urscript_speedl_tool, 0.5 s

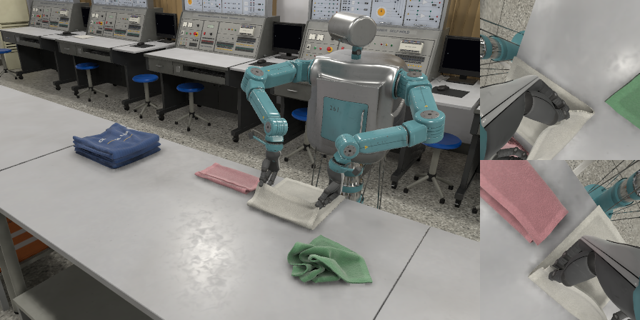R 83 731 1346, -39 66 -64, 41 75 52, 0, tips 17 35 125, 21 51 126, 5 49 127. L 269 732 1203, -68 64 -37, -41 -74 -53, 0, tips 15 -39 125, 21 -48 125, 4 -48 126. Base. Camera 1598, 0 42 91, 100 0 0

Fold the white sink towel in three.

speedl(in_tool([-0.001, 0.071, -0.027, 0.08, 0.00, -0.01]), a=5) # right
rq_move(255) # right
set_thumb([0.000, 0.000, 0.000]) # right
set_index([0.000, 0.000, 0.000]) # right
set_middle([0.000, 0.000, 0.000]) # right
speedl(in_tool([-0.010, -0.071, -0.026, -0.08, 0.00, 0.02]), a=5) # left
rq_move(255) # left
set_thumb([0.000, 0.000, 0.000]) # left
set_index([0.000, 0.000, 0.000]) # left
set_middle([0.000, 0.000, 0.000]) # left
set_base([0.000, 0.000, 0.000])
